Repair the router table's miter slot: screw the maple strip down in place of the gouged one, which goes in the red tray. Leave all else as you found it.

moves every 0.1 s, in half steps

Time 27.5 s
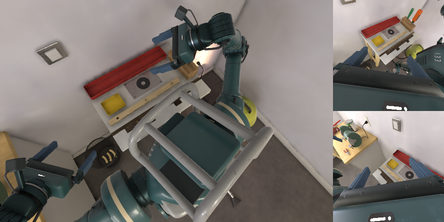C569 R494613343417556504504500600110e578637374 L439626271521561576597498475110e403654193

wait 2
L501500502
L499502504500502500500
L498504509
L498506513499504498500
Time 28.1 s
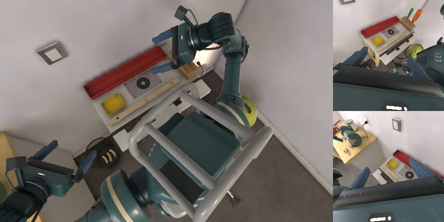C569 R494613343417556504504500600110e578637374 L439627272522561576597498474110e403654193

L496508516499504498500e496504507
L495510520499506498500e494506510
L494512524499508498500e494504510
L496516528499508498500e495502512
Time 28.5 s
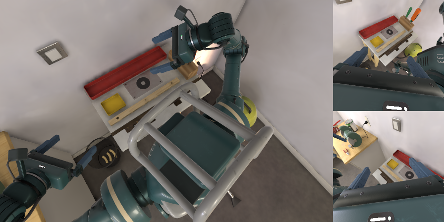C569 R494613343417556504504500600110e578637374 L438629277526562574595496470110e402654194

L495520533499508498500e494506510
L495524535500510500500e495504512
L496526537500510500500e494506514
L496530538498510499500e494500514
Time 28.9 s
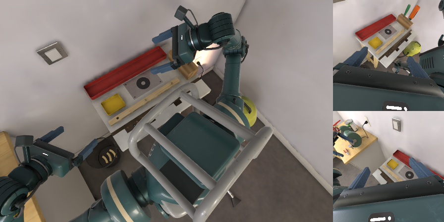C569 R494613343417556504504500600110e578637374 L437634284532562572593495463110e401655197

L497534542498512499500e492504515
L497538542500512500500e494502516
L499542542500512500500e494504516
L501546541498512501500e493502512
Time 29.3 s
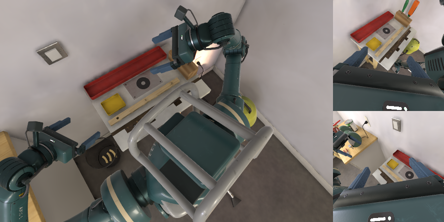C569 R494613343417556504504500600110e578637374 L436642293538562568589494456110e400656200

L503550541498512501500e493504519
L505554540499512502500e494500514
L507558538499512502500e494500516
L507562533497512503500e494498516
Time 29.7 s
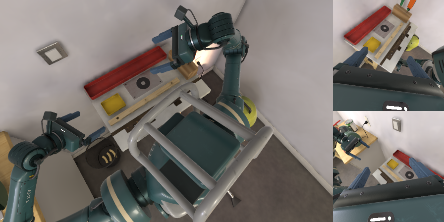C569 R494613343417556504504500600110e578637374 L437653301543564564585494448110e398656203

L506562529497512505500e494498516
L508564527497512505500e494496510
L510564522497512505500e495496512
L512566520497512505500e495496512
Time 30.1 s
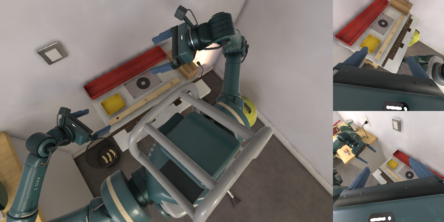C569 R494613343417556504504500600110e578637374 L439667307547567558580496440110e397656207

L511564516497512505500e495496512
L509562510497512505500e496498509
L508560506498510507500e497496511
L509558504498510507500e496494507
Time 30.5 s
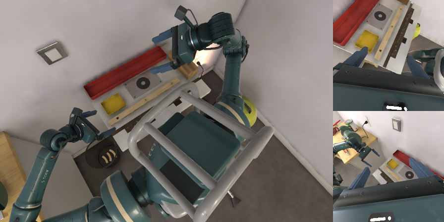C569 R494613343417556504504500600110e578637374 L441680310549570553575497434110e396655209

L509552502498508507500e497494511
L506548498497508505500e498498507
L505544496497508505500e498498507
L505538496497506505500e497496505
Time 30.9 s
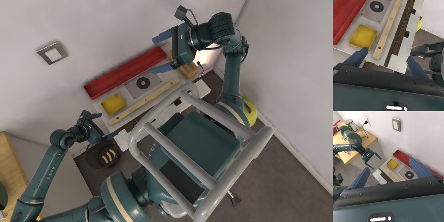C569 R494613343417556504504500600110e578637374 L442691309549572548571499429110e396655211

L503532497499506502500e498492507
L503526495499506502500
L501520496
L503512497499502502500
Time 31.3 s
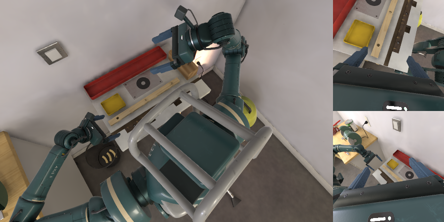C569 R494613343417556503504500600110e578637374 L443697309549574546568500427110e395654212

L502506499
hold
hold
hold
R500504506503500497500
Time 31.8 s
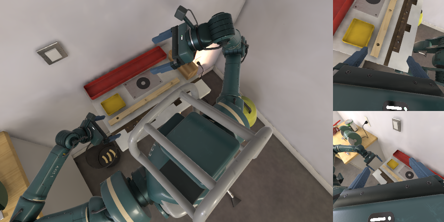C569 R494613343417556504504499600110e578637374 L443697309549574545568500427110e395654212

R499512519508500491500e508494498
R500520535514498484500e512490497
R504530551518498476500e517488495
R508538566523496471500e521488494
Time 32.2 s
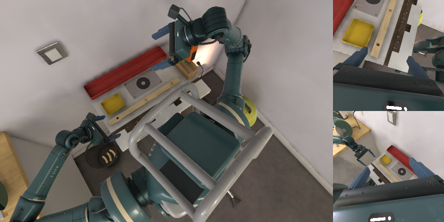C569 R494618351426566509502488599110e580635373 L443697309549574545568500427110e395654212

R516546579525494464500e527486492
R528554590525490457500e530482489
R542560598522488454500e534482486
R558562600517484451500e534486486
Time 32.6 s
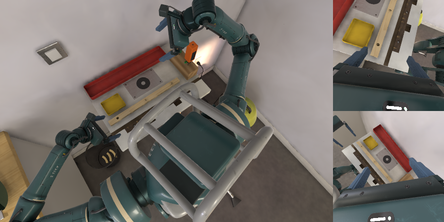C569 R501630370448584516487473596110e586632371 L443698309549574545568500427110e395654212

R572562598512482449500e533482484
R582562591507480450500e533486484
R590558583502480456500e533490484
R595554573497480459500e533494484
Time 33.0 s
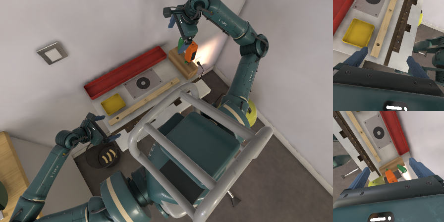C569 R519643389477596513464479591110e593630368 L443697309549574545568500427110e395654212

R594548559492480465500e529496485
R588544546489480470500e525498487
R576536534487484477500e521498488
R561526524489488482500e516498491
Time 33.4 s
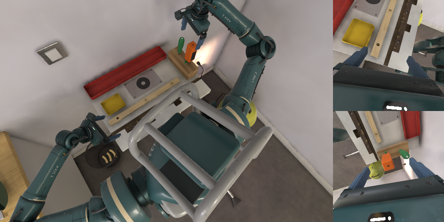C569 R537651398496600503450495587110e599629365 L443697309549574545568500427110e395654212

R544518515492492488500e511500495
R523510506496496493500e507500496
R509504502
hold
hold
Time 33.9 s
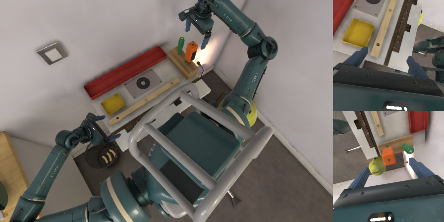C569 R541653399500600500448500585110e600629364 L443697309549574545568500427110e395654212

R498514501500496500460
R498530501500494500460
R499540502500494500460
R499540502500496500500
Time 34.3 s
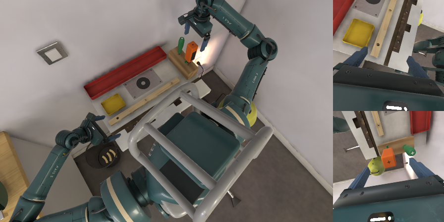C569 R541658400500600500445500583110e601631364 L443697309549574545568500427110e395654212

R498548501
R498558501
R501566502500500500460
R501568502500500500461
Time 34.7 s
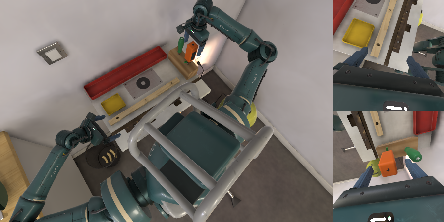C569 R541670400500600500444500583086e604635364 L443697309549574545568500427110e395654212

R500562500
R499552498
R500530500
R500512500
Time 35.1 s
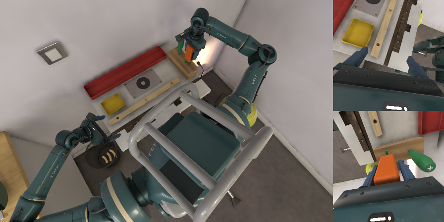C569 R541681400500600500444501583056e605639363 L443697309549574545568500427110e395654212

hold
R500500500500500500460
R500500500500500500460
R500500500500500500460
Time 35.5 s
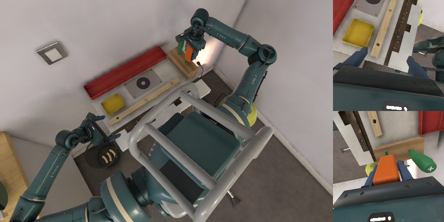C569 R541681400500600500444500583046e605639363 L443697309549574545568500427110e395654212

R500498500500500500460
R501498502500500500490
R500498500502500499490
R500498500502500501490
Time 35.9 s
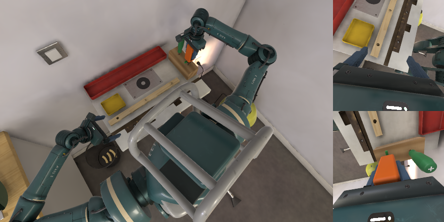C569 R541681400501600499444501583042e605639363 L443697309549574545568500427110e395654212

hold
hold
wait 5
R498498501
hold
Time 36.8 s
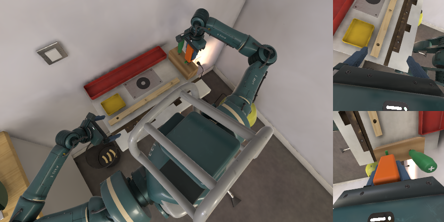C569 R541681400500600500444500583042e605639363 L443697309549574545568500427110e395654212

hold
R499476502
R498456501
R500440500e494474500
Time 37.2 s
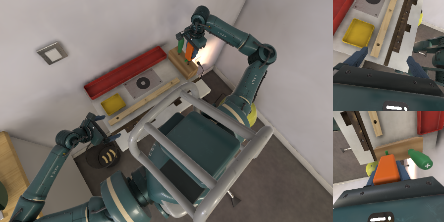C569 R541677400500600500444500583042e605638363 L443697309549574545568500427110e395654212

R500434500e492474500
R500430500500500500500
R499434496
R487438483500508500500
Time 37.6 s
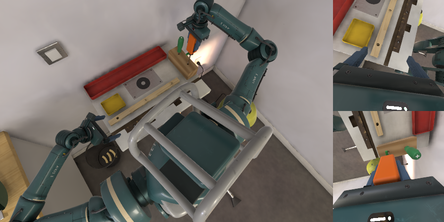C569 R541663400500600500444500583042e602633364 L443697309549574545568500427110e395654212

R471446465500518500500 L499500498
R456468446500526500500
R445490437500534500500
R439504430500538500500
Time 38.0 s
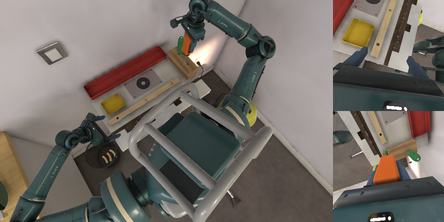C569 R532656390500600500460500592042e598629365 L443697309549574545568500427110e395654212

R439508430500536500500e471480508
R438512428498536501500e467474507
R438512428498538501500
R438514428500538500500
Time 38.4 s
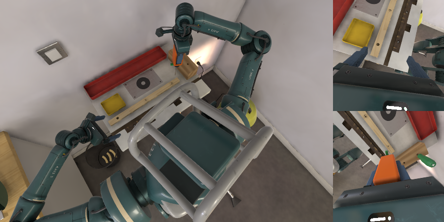C569 R519659375501600500486500599042e591624367 L443697309549574545568500427110e395654212

R436516429500538500500
R438516428499538502500 L500500500
R438516428499538502500
R439514430500538500500
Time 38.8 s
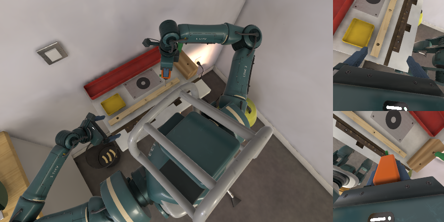C569 R506662360500600500514500599042e580620369 L443698309549574545568500427110e395654212

R438514428500538500500e431468499
R439514430498538501500e429468493
R438516428498538501500e426470490
R439514430500538500500
